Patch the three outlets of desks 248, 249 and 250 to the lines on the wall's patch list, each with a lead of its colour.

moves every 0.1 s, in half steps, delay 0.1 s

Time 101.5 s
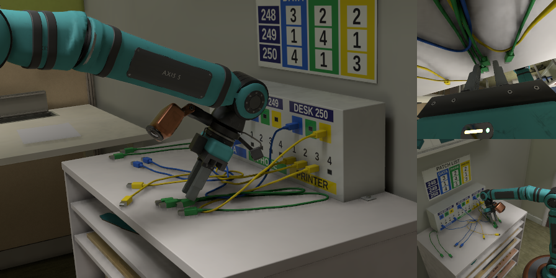C514 R481605555448584488523500403029

hold
hold
R497498499499500498472
hold
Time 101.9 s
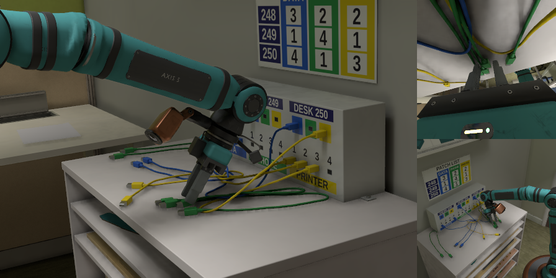C514 R481606555448585488523500403027

hold
hold
hold
hold
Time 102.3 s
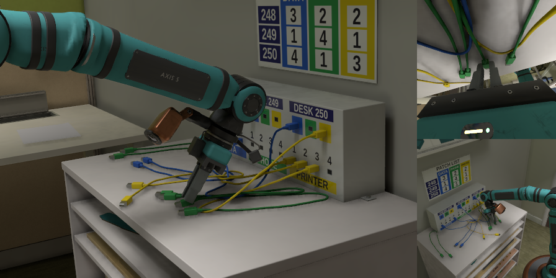C514 R480606555449585487523500403014

R515482501501500497500
R531462504504502492500
R538424499503514484500
R533390492504530477500
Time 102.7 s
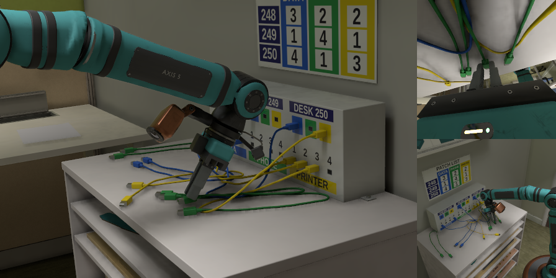C514 R484602555451586489522500402014

R518368485503550478500
R507364483502568482500
R498374484502580493500
R496384484501588504500
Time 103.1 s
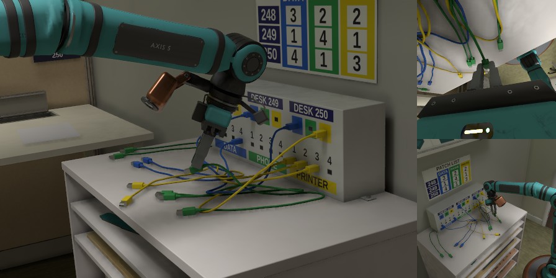C514 R486583553458591503493499400014

R496394484505590513500
R498400484509590518500
R501406485514590521500
R503412486516590520500
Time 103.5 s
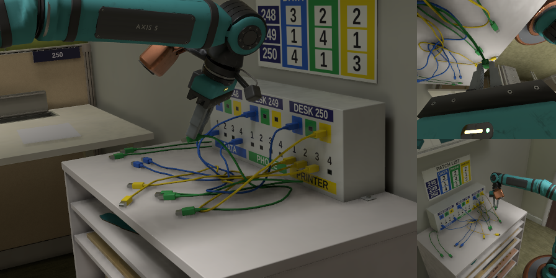C514 R486566551459586528443500418014

R508420487516590515500
R513428489515590512500
R521438493512590509500
R526448495510592505500
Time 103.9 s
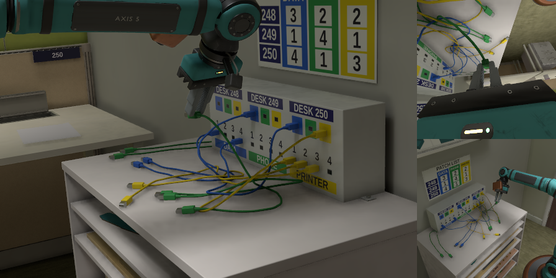C514 R489556549472581551412500452014

R533460499507592502500
R539470501506594500500
R548480504506594498500
R554492508506594498500
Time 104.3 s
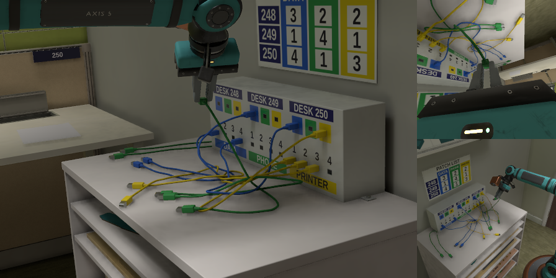C514 R494552549494580560400499492014

R562502512505594496500
R567512516505592496500
R575522520505592496500
R581530524504592494500
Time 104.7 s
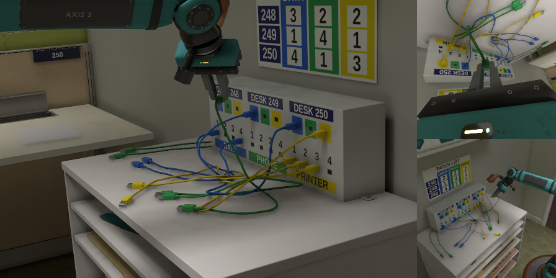C514 R504553551523578558408499539014

R589538528504592494500
R597548533502590493500
R609560544502580493500
R620570550502568493500
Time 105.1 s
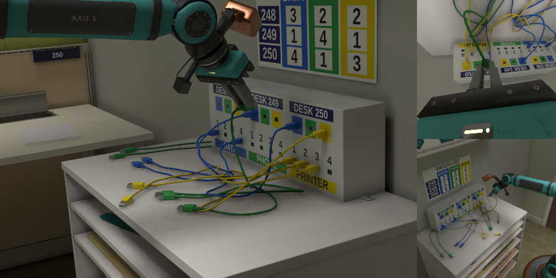C514 R518560555548577542435499576014

R617572553502546495500
R608568551501528496500
R586556543
R563542535
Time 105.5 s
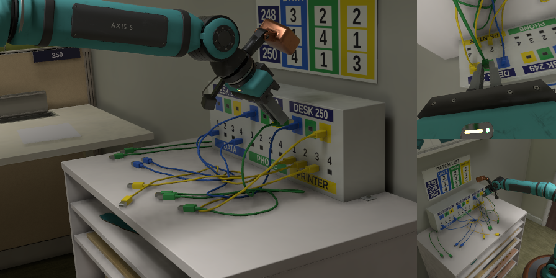C514 R536571564557576531453500588014

R538526522
hold
hold
hold
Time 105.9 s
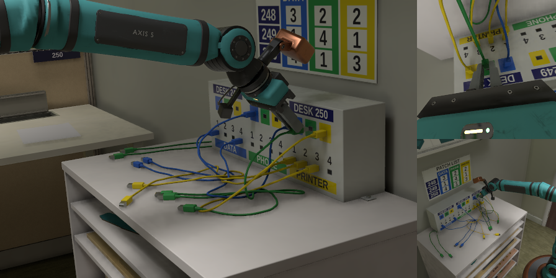C514 R539574566558576531453500588014

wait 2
R503498501
R505500502
R510500505
R511498507
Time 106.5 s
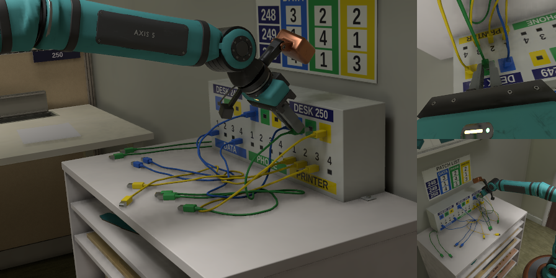C514 R540574566558576531453500588014

R511498507
R511496507
hold
hold
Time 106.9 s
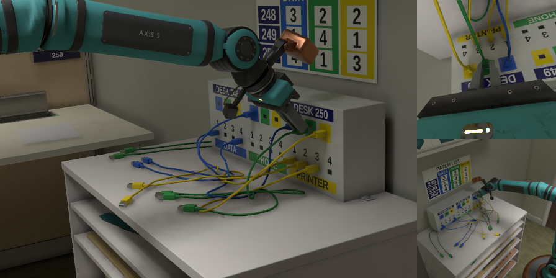C514 R542574567557576531453500588014

hold
R508498504501500497500
R510498505
R515498507502500495500
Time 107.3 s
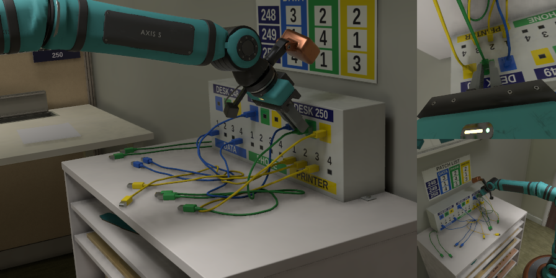C514 R542574567557576531453500588014

R518500508
R516498509502500495500
R518498508
hold
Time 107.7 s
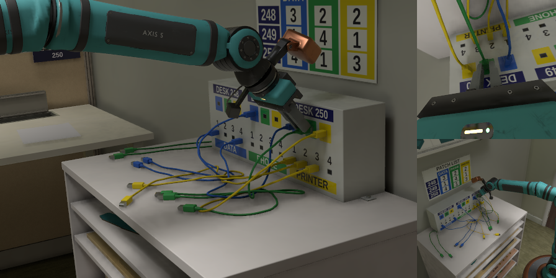C514 R543574568557576531453500588014

R516500509
hold
hold
R503498501
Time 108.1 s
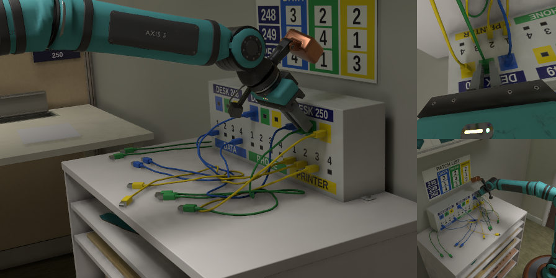C514 R544574568557576531452500588014

R497498497501500497500
R495498498
hold
hold
hold
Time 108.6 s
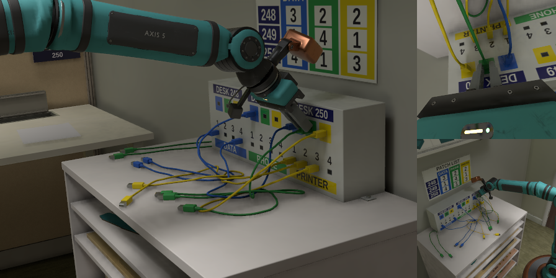C514 R544574568558575531452500588014

hold
R497498497500500500512
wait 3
R495498498
hold
hold
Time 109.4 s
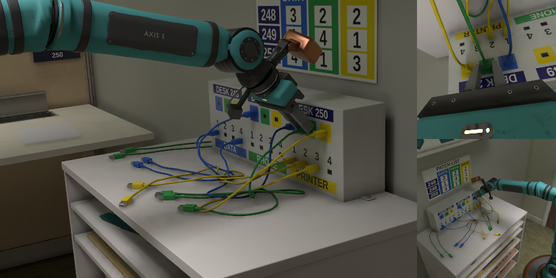C514 R544574568558575531452500588026

hold
R490488495
R474470488
R448450480500490500500
R421438475500472500500
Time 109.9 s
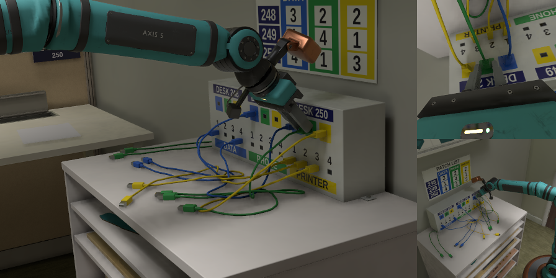C514 R542573567558575531452500588026

R406442476501452502500
R407462483499432503500
R416480490499420503487
R423496498499412503500
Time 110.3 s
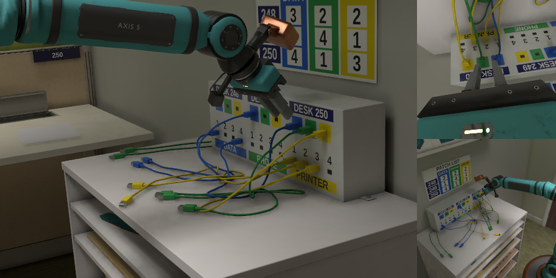C514 R529565564549576543433500575023

R424508502499406503500
R422514503499404503500
R420522503499402503500
R420526503498402501500
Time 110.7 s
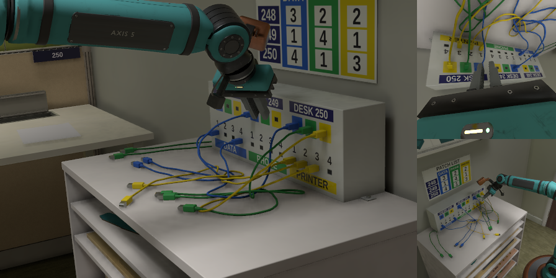C514 R517567564520577560405501530013

R418532504496402501500
R418536504496402501500
R418540504496402501500
R418542502496402501500
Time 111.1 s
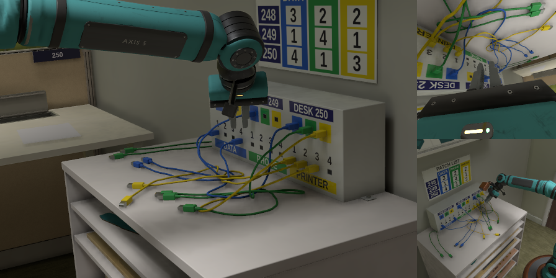C514 R505572565489579561402501481013

R420544501496402501500
R422546501494402500500
R426548501493402498500
R429548502492402496500
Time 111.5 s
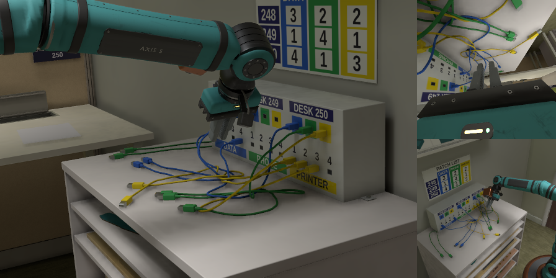C514 R494579565463580547423501436013

R432550501492402495500
R434552500493404492500
R436556500494410494500
R436566500497424499500
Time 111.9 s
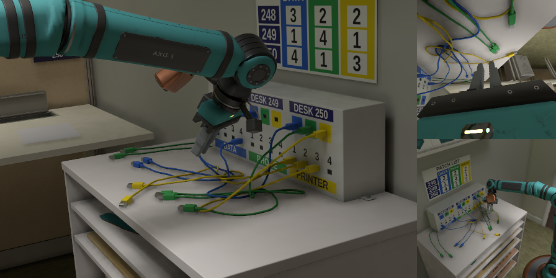C514 R484587566449583522462501407013

R439572501499442503500
R451570501500464506500
R465556502501482508500
R481536500
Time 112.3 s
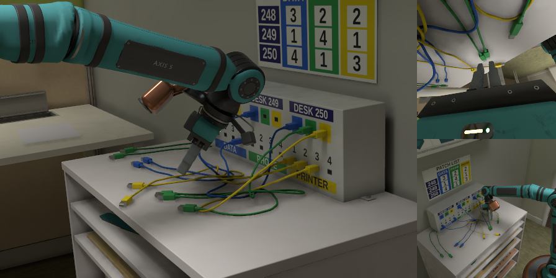C514 R477596566444583508486500401013

hold
hold
hold
R497498499
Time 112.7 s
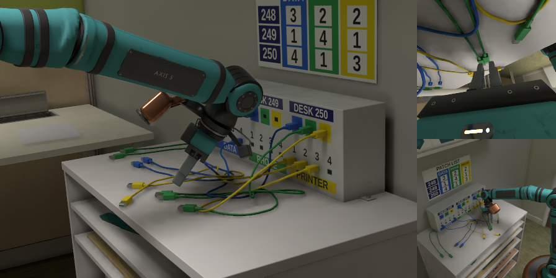C514 R475600566442581508487500401013

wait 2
R497514499
R498530501
R498540501499500498500
R498540501
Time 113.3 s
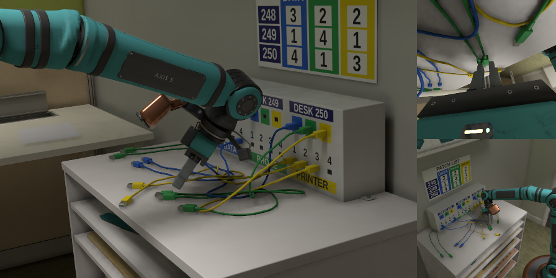C514 R475603566442581508487500401013

R498528501
R498518501500500500514
R498508507
R500504513
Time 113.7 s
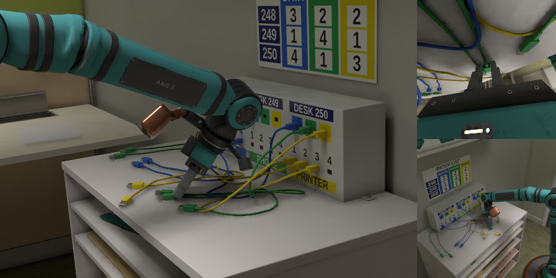C514 R475607566442581508487500401027

R500500519
R501500521
R500500517
R499500509499500498497
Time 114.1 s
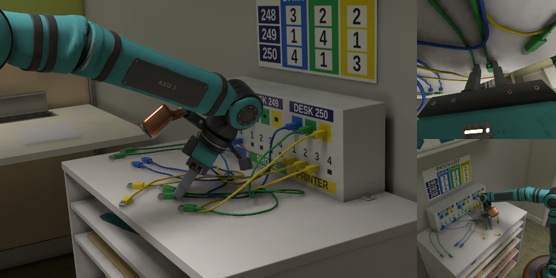C514 R475607569442581508487500401027

R498500490
R496500476
R489498474500500500500
R479496484
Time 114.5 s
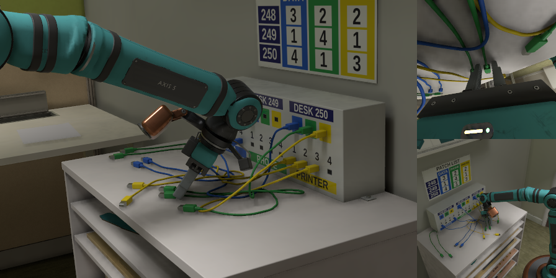C514 R475607567443582507487500401024

R475498494
R472498499
R479498501
hold
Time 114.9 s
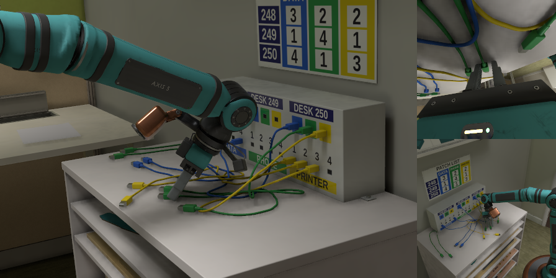C514 R471607567442581507487500401024

hold
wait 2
R496496501500506500500
R496496506500510500500
R496496506
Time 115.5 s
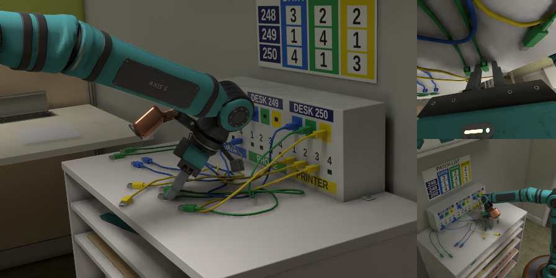C514 R471607567442581508486500401024

hold
hold
R498498501500502500500
R498498501500502500477
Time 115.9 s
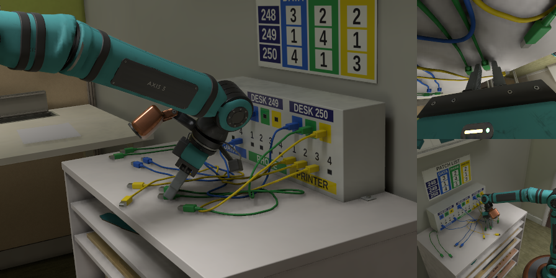C514 R470607568443581510483500401024

hold
hold
hold
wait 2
R504474499
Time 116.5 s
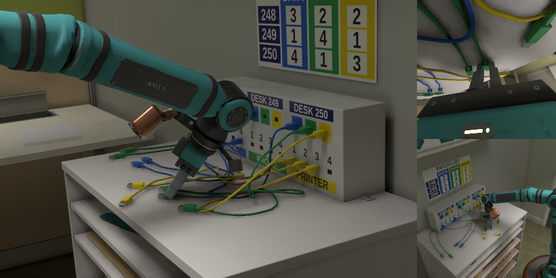C514 R470607568443581510482500402014

R511446502
R527406511
R543378525500502500500
R558370543500514500500
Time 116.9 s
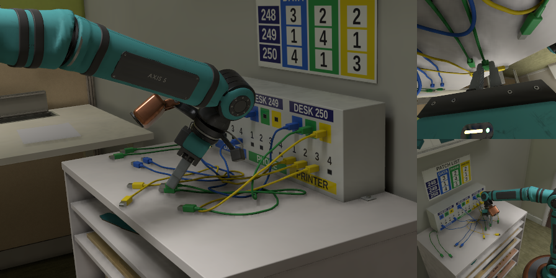C514 R475595570443581510482499402014

R567376557500530500500
R562400560502552499500
R554426555502572499500
R545448548503586501500
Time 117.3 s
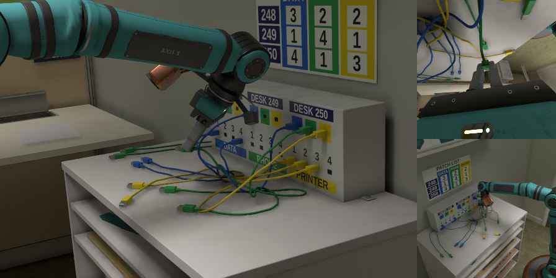C514 R483581578446581521463499407014

R539460543503592501500
R538466541503594501500
R540470539502596499500
R540474539502596499500
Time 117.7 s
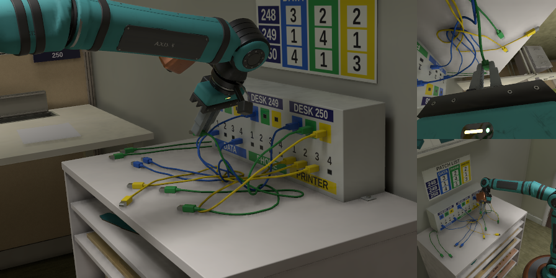C514 R490576585463581546421499439014

R541476538504596499500
R541478536504596499500
R541482536504596499500
R540482534504596499500
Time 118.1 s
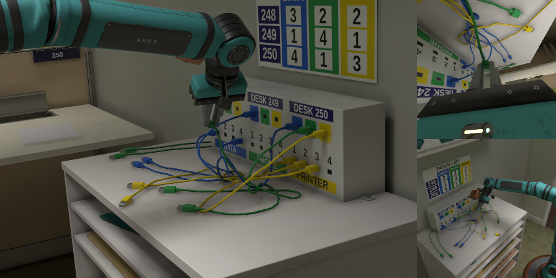C514 R496573590489581558401499483014

R542486534503596497500
R541486532503596497500
R541488530503596497500
R541490530503594497500
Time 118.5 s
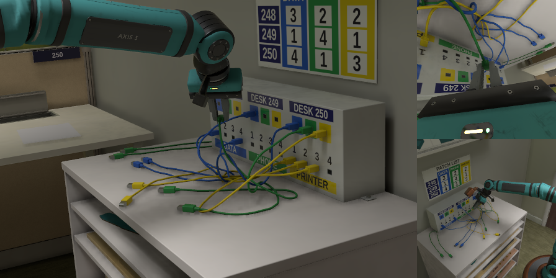C514 R502571595515581557403499526014

R539494526503592497500
R539496526503590497500
R539500526503588497500
R544504529501582496500
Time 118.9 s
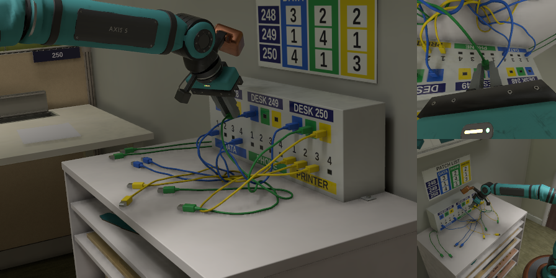C514 R508571598539580545425499567014

R552510532501572496500
R553516534501554496500
R551520528
R535516521
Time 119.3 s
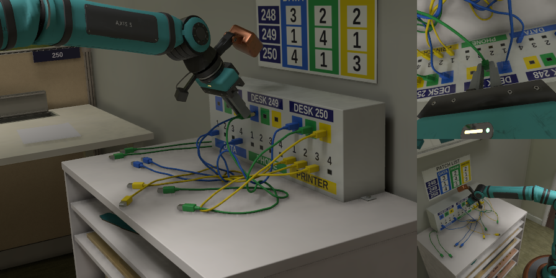C514 R517574604553579530451500587014

hold
hold
R502498499
hold
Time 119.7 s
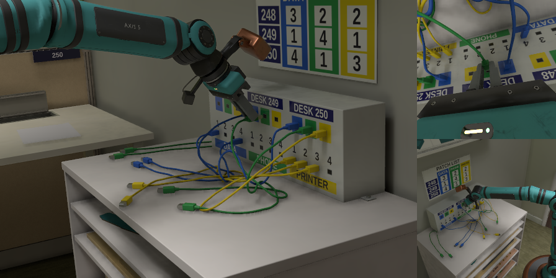C514 R519575605554579529452500588014

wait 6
R502498499
R505498502
R510498505
R513498506
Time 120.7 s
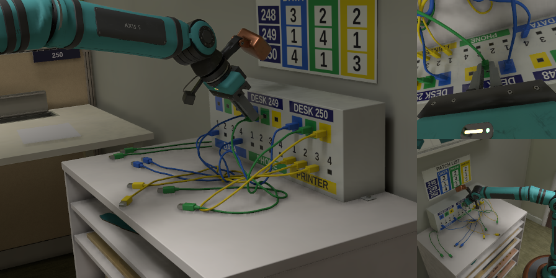C514 R519575605554579529452500588014

R513498506
R513498506
R510498505
hold
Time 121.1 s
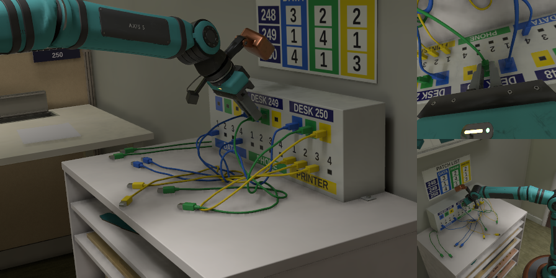C514 R521575606553579529452500588014

hold
hold
R508498504
R511498507
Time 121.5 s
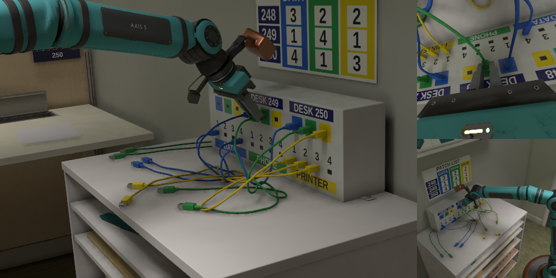C514 R522575606553580529452500588014

R516498509503502497500
R519498510
R516498509
R519498510502500495500
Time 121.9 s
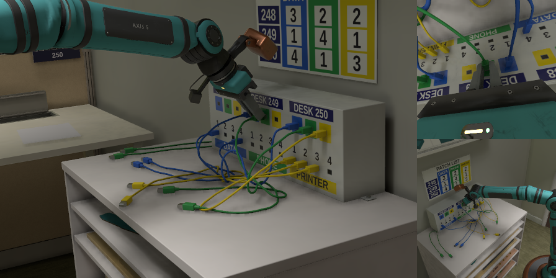C514 R522575607553580528453500588014

hold
hold
hold
hold
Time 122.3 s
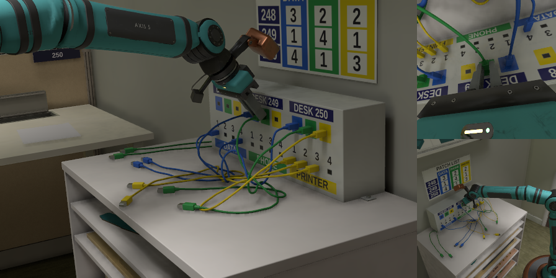C514 R523575607554580528453500588014

R503498501
R497498497503498497500
R494498496
hold
hold
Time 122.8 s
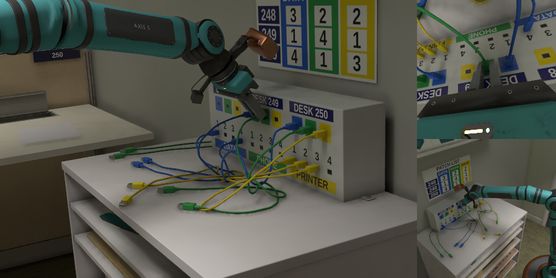C514 R523575607554579529453500588014

R497498497500500500500
hold
hold
hold
R497496499
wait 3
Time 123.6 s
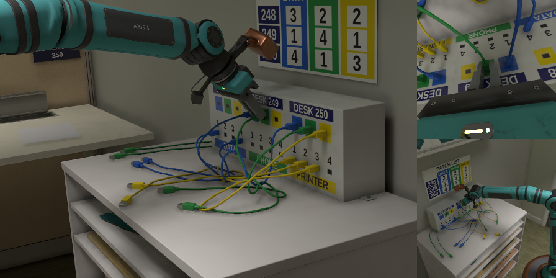C514 R523575607554579529453500588014

R499496498
hold
hold
hold
R497498499500500500512
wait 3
